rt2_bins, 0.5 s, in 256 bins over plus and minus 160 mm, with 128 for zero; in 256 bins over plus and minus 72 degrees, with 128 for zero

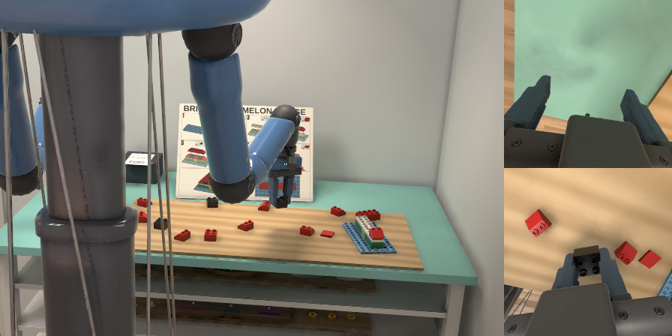R 460 -404 100, 0 1 -100, 37 -93 -1, 30. L 508 194 112, 0 0 -100, 0 -100 0, 94. Base. Camera -1308 -228 767, 95 -5 -31, -4 -100 4

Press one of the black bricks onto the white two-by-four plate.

0 96 24 128 128 128 112 255 128 128 128 128 128 128 0 128 128 128
